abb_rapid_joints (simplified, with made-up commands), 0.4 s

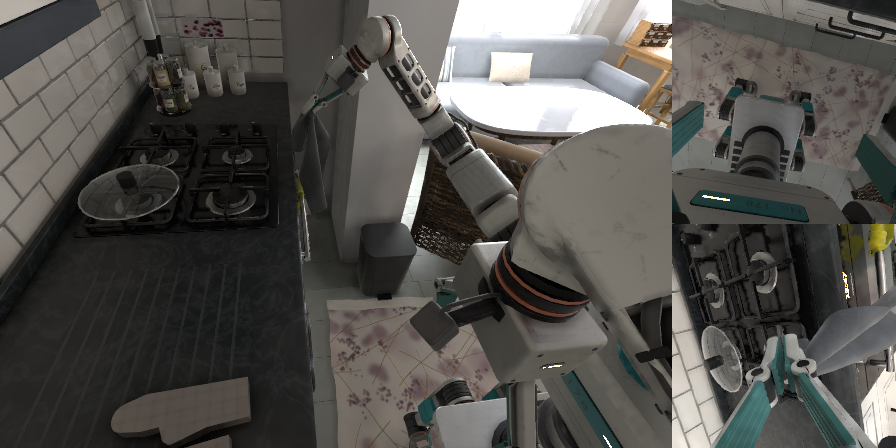R joints 147 90 -78 81 -141 120 40, 531 -774 1123, 63 -17 -76, -77 0 -64, 2. L joints 158 8 -85 86 -89 128 -140, 419 -13 1152, 0 0 -100, 0 -100 0, 144. Torso joints 143. Camera 601 115 1529, -14 -71 -69, -99 14 6
T_ROB_R: MoveAbsJ [147.0,89.5,-78.1,81.4,-141.4,119.5,39.9], v10, fine, tool0;
T_ROB_R: g_MoveTo 2.1;
T_ROB_L: MoveAbsJ [157.6,7.9,-84.8,85.8,-89.4,128.0,-140.2], v10, fine, tool0;
T_ROB_L: g_MoveTo 144.0;
Set_torso [142.7];

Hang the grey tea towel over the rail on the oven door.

T_ROB_R: MoveAbsJ [137.1,83.6,-81.7,74.8,-130.4,100.1,51.3], v300, fine, tool0;
T_ROB_R: g_MoveTo 0.2;
